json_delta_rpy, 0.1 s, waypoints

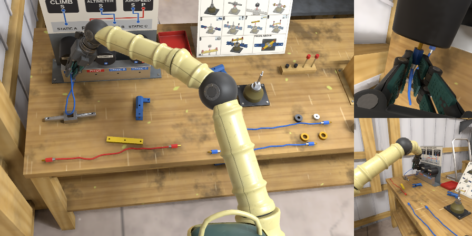R 984 81 146, 15 47 -87, -28 -82 -49, 13. Camera 22 214 1354, 43 -29 -85, -43 -90 9

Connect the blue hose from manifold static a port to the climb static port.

{"arm": {"position": {"x": 4.8, "y": 2.4, "z": -3.3}, "rotation": {"roll": 0.0, "pitch": 0.1, "yaw": -0.6}, "grip": 0.00}}
